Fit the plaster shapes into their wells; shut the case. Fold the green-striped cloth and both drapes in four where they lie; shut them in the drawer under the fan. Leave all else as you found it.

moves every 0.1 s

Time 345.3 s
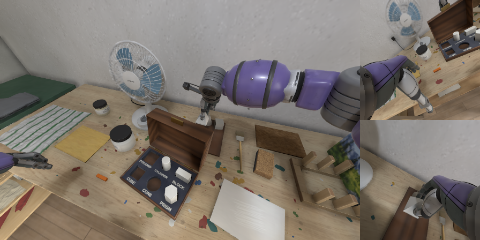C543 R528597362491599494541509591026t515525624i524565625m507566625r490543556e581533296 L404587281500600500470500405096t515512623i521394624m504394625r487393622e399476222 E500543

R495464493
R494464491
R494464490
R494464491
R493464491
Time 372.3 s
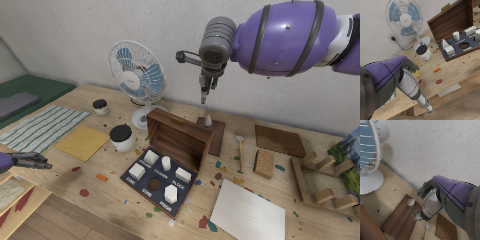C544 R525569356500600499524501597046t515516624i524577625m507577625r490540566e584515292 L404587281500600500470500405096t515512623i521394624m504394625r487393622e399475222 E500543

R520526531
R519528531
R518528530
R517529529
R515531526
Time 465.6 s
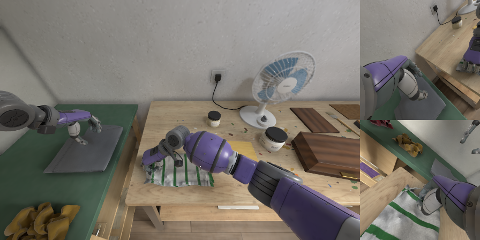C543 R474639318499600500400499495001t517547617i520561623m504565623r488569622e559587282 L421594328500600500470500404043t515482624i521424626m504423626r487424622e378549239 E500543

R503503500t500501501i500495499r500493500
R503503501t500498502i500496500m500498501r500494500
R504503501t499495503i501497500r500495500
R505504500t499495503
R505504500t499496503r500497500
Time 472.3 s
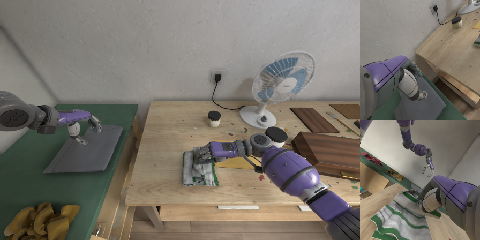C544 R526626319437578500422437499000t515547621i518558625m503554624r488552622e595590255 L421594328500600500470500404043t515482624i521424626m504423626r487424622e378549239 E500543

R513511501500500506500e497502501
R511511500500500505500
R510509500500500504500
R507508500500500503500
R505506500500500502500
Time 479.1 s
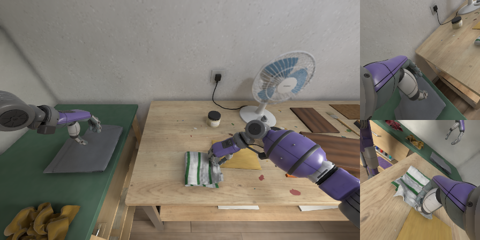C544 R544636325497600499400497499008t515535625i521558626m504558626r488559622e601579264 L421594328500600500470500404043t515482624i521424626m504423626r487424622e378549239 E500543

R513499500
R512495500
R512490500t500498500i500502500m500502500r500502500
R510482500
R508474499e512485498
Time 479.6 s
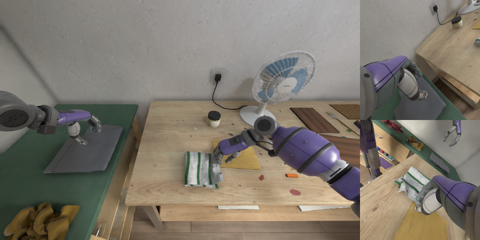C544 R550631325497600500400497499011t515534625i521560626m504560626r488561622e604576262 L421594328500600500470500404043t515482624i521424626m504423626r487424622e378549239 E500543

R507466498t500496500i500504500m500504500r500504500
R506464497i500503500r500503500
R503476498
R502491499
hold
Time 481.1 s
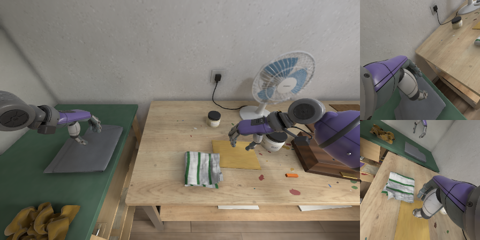C544 R561605326500600501411499545034t515522625i521572626m504571626r488572622e618560253 L421594328500600500470500404043t515482624i521424626m504423626r487424622e378549239 E500543

R513488502500518500500i500505500m500505500r500505500
R514491502500518500500
R515492502500518500500
R515493502499518500500
R515492502500518500500
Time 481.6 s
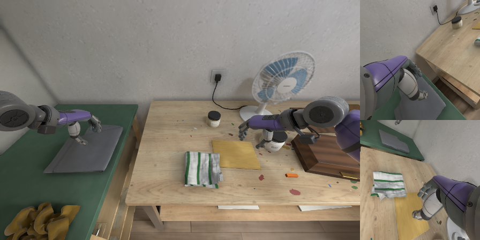C543 R569600327500600500431500572044t515517625i521577626m504576626r488577622e622554247 L421594328500600500470500404043t515482624i521424626m504423626r487424622e378549239 E500543

R515492502500518500500
R514492502500518500500
R515493502500518500500
R515492502500518500500
R513493502500516500500
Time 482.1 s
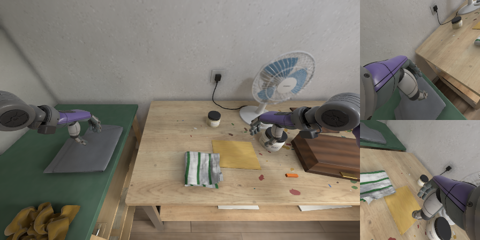C544 R576596328500600501458499591044t515517625i521577626m504576626r488577622e625547242 L421594328500600500470500404043t515482624i521424626m504423626r487424622e378549239 E500543

R510495501500513500500
R508496501500510500500
R506497501500507500500
R503499500500504500500
R501500500
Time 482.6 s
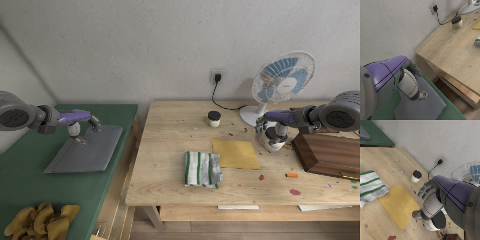C544 R580595328499600501471499596044t515517625i521577626m504576626r488577622e626545240 L421594328500600500470500404043t515482624i521424626m504423626r487424622e378549239 E500543

hold
hold
B500500501
B500500506
B500500513
B501500521
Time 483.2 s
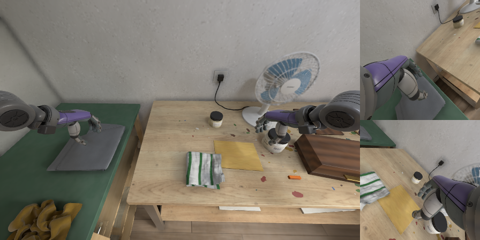C544 R580595328499600501471499596044t515517625i521577626m504576626r488577622e626545239 L421594328500600500470500404043t515482624i521424626m504423626r487424622e378549240 E500543

B501500527
B501500534
B501500540
B501501546
B501501552
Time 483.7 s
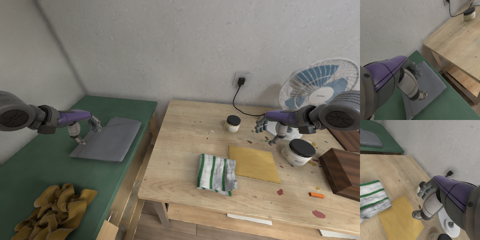C543 R579595328499600501471499596044t515517625i521577626m504576626r488577622e626545238 L421594328500600500470500404043t515482624i521424626m504423626r487424622e378549241 E500543

B501500557
B501500563
B502501569
B502501572
B502500575
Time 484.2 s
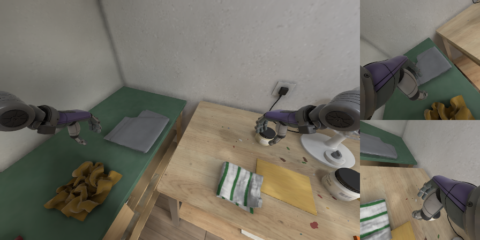C544 R580595328500600501471499596044t515517625i521577626m504576626r488577622e626545236 L421594328501600500470500404043t515482624i521424626m504423626r487424622e378549242 E500543

B502500580
B502501580
B502501583
B502501585
B502501586
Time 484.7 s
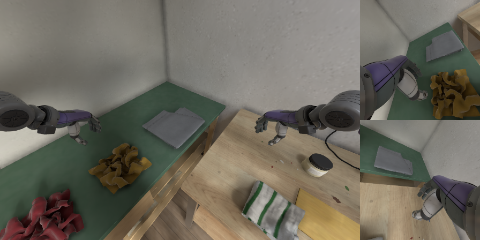C544 R580595328500600500471499596044t515517625i521577626m504576626r488577622e626545236 L421594328501600500470501404043t515482624i521424626m504423626r487424622e379549243 E500543

B502501588
B502500586
B501500586
B501501584
B502501583
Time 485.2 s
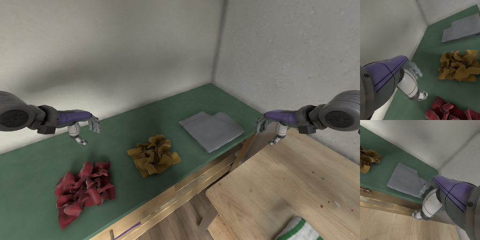C543 R579595328500600501471499596044t515517625i521577626m504576626r488577622e626545236 L421594328501600500470501404043t515482624i521424626m504423626r487424622e378549243 E500543

B502500582
B502500577
B502501573
B502501569
B502500567
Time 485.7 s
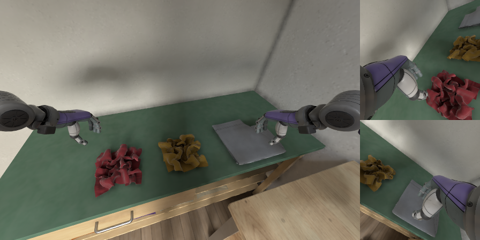C544 R580595328500600501471499596044t515517625i521577626m504576626r488577622e626545237 L421594328501600500470501404043t515482624i521424626m504423626r487424622e378549242 E500543

B501500561
B501500555
B501501550
B501501544
B501500538
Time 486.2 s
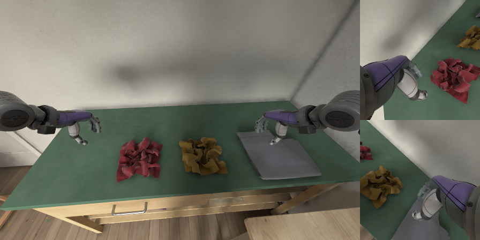C544 R580595328500600501471499596044t515517625i521577626m504576626r488577622e626545239 L421594328501600500470501404043t515482624i521424626m504423626r487424622e378549241 E500543

B501500531
B501500525
B500500518
B500500511
hold
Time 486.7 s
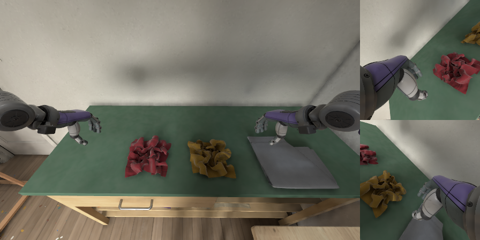C543 R580595328500600501471499596044t515517625i521577626m504576626r488577622e626545240 L421594328500600500470500404043t515482624i521424626m504423626r487424622e378549239 E500543

hold
hold
E508496
E529489
E561478
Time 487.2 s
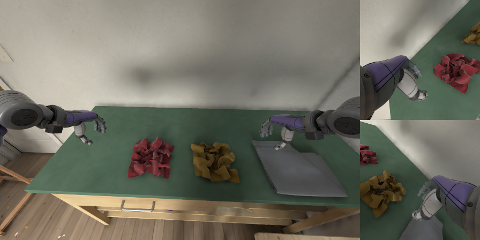C542 R585595323500600501477499597044t515517625i521577626m504576626r488577622e626546233 L427595332500600500465500406043t515482624i521424626m504423626r487424622e379550246 E504542

E594466
E623455
E644448
E653445
E651446
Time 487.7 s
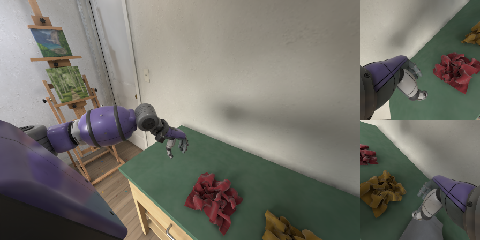C528 R627601247500600501543499590044t515517625i521577626m504576626r488577622e602552151 L510601354500600500414500449043t515482624i521424626m504423626r487424622e418556317 E543528

E637450
E612459
E579471
hold
hold
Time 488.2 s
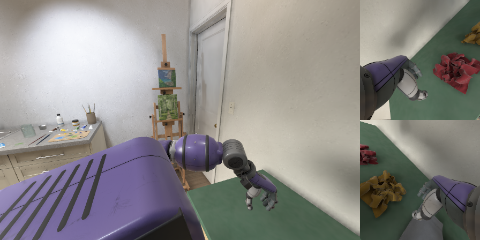C518 R622605185500600501580499559044t515517625i521577626m504576626r488577622e555556112 L570605335500600500400500496043t515482624i521424626m504423626r487424622e471560346 E571517

hold
hold
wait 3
E496502
E479510
E450523
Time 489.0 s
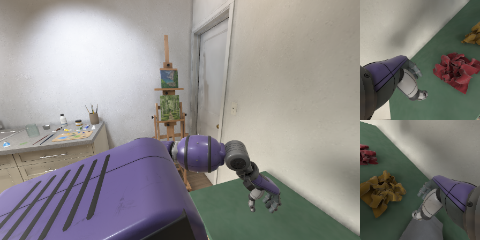C518 R623605186500600501580499560044t515517625i521577626m504576626r488577622e556556113 L569605335500600500400500495043t515482624i521424626m504423626r487424622e470560345 E570518

E415537
E385551
E361561
E349567
E347567
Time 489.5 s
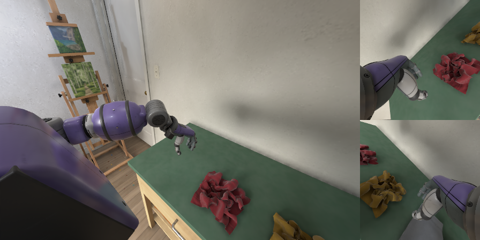C533 R624599260500600501533499594044t515517625i521577626m504576626r488577622e609549162 L496599355500600500419500441043t515482624i521424626m504423626r487424622e409553309 E537533

E359562
E380552
E411539
E446524
hold
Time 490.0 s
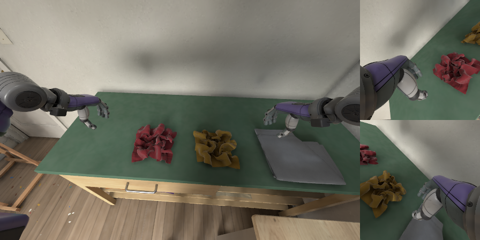C548 R583593326500600501474499597044t515517625i521577626m504576626r488577622e626543237 L424592332500600500467500406043t515482624i521424626m504423626r487424622e378547244 E502548

hold
hold
hold
hold
hold
R490501499t500501500i500499500m500499500r500499500 L502503499t500499500i500501500m500501500
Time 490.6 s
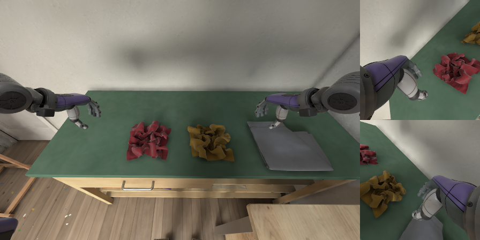C549 R579592329500600501471499596044t515517625i521577626m504576626r488577622e626543242 L421592329500600500471500404043t515482624i521424626m504423626r487424622e378547240 E500549

R479503498500499500500t500502500i500497500m500497500r500497500 L504507497500499500500t500498500i500502500m500503500r500502500
R466505496500498500500t500507499m500498499 L507511496500498500500t500495500i500503500m500502500
R459506495500497500500t500503500m500497500 L508512495500498500500t500499500m500502500r500503500
R457507495499497499500t500505499i500497499m500498499r500498500 L509513495500498500500t500496499i500503499m500502499
R455507496t501511498i500493499m500495499r500496500 L509514495500498500500t501489498i500507499m500505499r500503500
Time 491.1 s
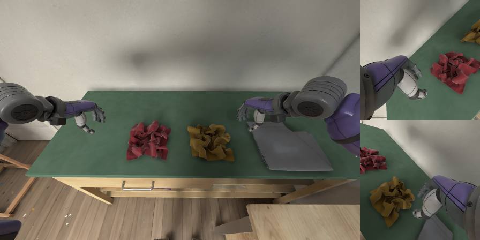C549 R560595327500600500467500594035t515523624i521572625m504573625r488574622e621554249 L425598327500600500474500404035t515478624i521428625m504427625r487427622e378549240 E500549

R455507496500498500500t500501500i500499500m500499500 L509514495500498500500t500500501i500501500m500501500
R456506495500497500500t501507499i500496500m500497500r500496500 L509514494500498500500t500493500i500504500m500502500r500503500
R457506495500497500500t499497501i500500501m500499500 L509514494500498500500t499503501i500500501
R457507495500497500500t500502500i500497500r500497500 L509514494500498500500t500495499i500503500m500502500r500503500
R456508495500497500500t501511497i499493498m500496499 L508514495500498500500t501488497i500507498m500505499
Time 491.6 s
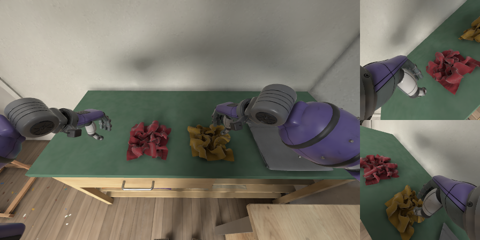C549 R537599325500600500463500593026t515528624i521568625m504569625r488568622e609568262 L430606324500600500477500403026t515472624i521432625m504430625r488431622e380554239 E500549

R457508495500497500500t500499500i500498499m500500501 L508514496500498500500t500500501i500501500m500503500
R456511494500497500500t500507499i500495499m500498500 L508515496500498500500t500499500i500502500m501500500
R458513495500497500500t499492502i500503501m500500501 L508514496t499507502i500497501m500500501
R457514495500497500500t500501500i500500501m500499499e468516516 L508515496500499500500
R457514494500497500500t500494501i500503501m500499500e468514515 L507515496500499500500
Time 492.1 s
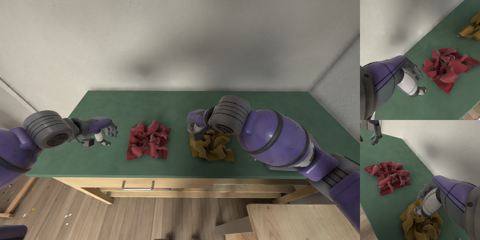C549 R514605322501600500458500591021t515530623i521566625m504567625r488568622e592579272 L434613322500600500480500402024t515472624i521433625m504432625r488432622e382561238 E500549

R458514494500497500500 L506515497500498500500t500502500
R459515494500497500500t500496501m500500501 L506516497
R459514494500497500500i500501500 L506516497500499500500
R459516494500497501500 L506516497500499500500
R464521495 L507516497500499500500
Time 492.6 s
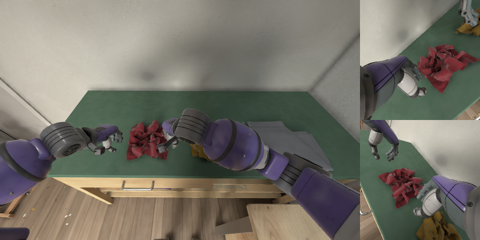C549 R492613319500600500453501588026t515526624i521567625m504567626r488568622e574586277 L437622320500600500482500402026t515474624i521433625m504433625r488432622e385567237 E500549

R473527497 L506515498500499500500
R481530498500499500500 L506514498500499500500
R487529499 L505511498500499500500
R491523499 L504509498
R493517499e497503497 L502507498
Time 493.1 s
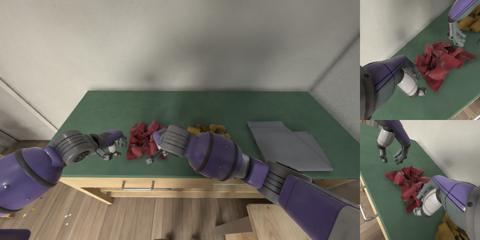C549 R483627318500600499452501588026t515526624i521567625m504567626r488568622e566591274 L439628319500600500484500401026t515474624i521433625m504433625r488432622e388572237 E500549

R497509499 L501503499
R500503500
hold
hold
R501506499501504500500t500501500m500499500r500499500 L500507501500498500500r500501500
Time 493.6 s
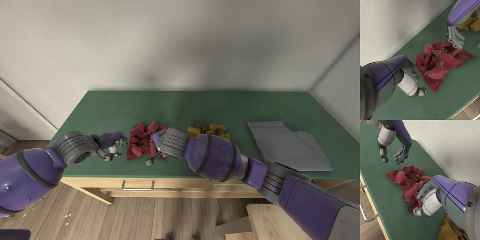C549 R483629318500600500453500588026t515526624i521567625m504567626r488568622e566591274 L440629319500600500484500401026t515474624i521433625m504433625r488432622e388573236 E500549

R502513497501508500500i500499500 L500515501500497500500t501495499i500502499m500502499
R502517495500510500500 L499519500500496500500t500499500i500501500m500501500
R502516496500510500500 L500517500500496500500t500496500i500501500m500501500
R502515497500510500500 L501516499500496500500t501493499i500503500m500502500
R501513499500508500500 L503514499500497500500t500501500i500500501m501500500
